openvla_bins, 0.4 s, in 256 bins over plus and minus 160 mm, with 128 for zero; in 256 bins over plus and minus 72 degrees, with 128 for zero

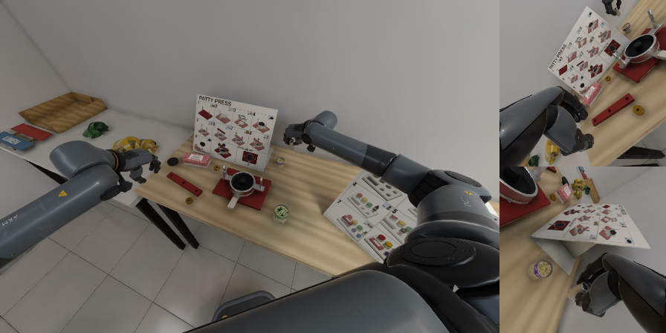R 206 -114 799, 22 34 92, -85 -40 35, 7, tips 16 37 122, 25 65 125, 6 56 122, -13 41 57. L -348 27 572, -22 54 81, -38 72 -58, 32, tips 16 -23 123, 26 -71 124, 6 -71 124, -13 -40 67. Base. Camera 643, 0 -67 -74

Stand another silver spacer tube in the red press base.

93 152 49 121 113 121 0 128 131 127 127 126 127 128 126 127 128 130 127 128 128 128 128 128 128 85 128 128 128 128 128 128 128 128 128 128 128 128 128 128 128
